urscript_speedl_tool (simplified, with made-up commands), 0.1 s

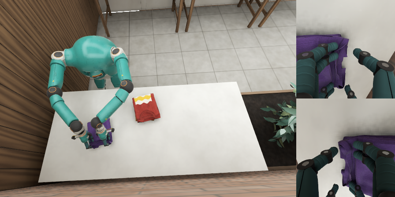R -466 1117 173, 7 95 -31, -21 32 93, 30, tips 0 -24 145, 12 23 146, -12 23 147. L -342 1114 189, 6 94 -33, 21 -33 -92, 30, tips 0 24 146, 12 -23 146, -12 -22 146. Base. Camera 1963, -3 90 43, 100 4 0

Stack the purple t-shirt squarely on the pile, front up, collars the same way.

right: speedl(in_tool([-0.001, -0.028, 0.010, 0.07, 0.02, -0.01]), a=5)
right: rq_move(195)
right: set_thumb([0.000, 0.000, 0.000])
right: set_index([0.000, 0.000, 0.000])
right: set_middle([0.000, 0.000, 0.000])
left: speedl(in_tool([0.002, 0.032, 0.011, -0.09, -0.01, 0.00]), a=5)
left: rq_move(195)
left: set_thumb([0.000, 0.000, 0.000])
left: set_index([0.000, 0.000, 0.000])
left: set_middle([0.000, 0.000, 0.000])
set_base([0.000, 0.000, 0.00])
